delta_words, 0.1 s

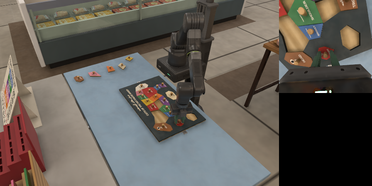R 214 916 857, 0 100 1, 99 0 14, 28. Base. Camera 945, -1 64 77, 100 1 0

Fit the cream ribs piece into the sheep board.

R left 2 up 23 away 3 B500500500
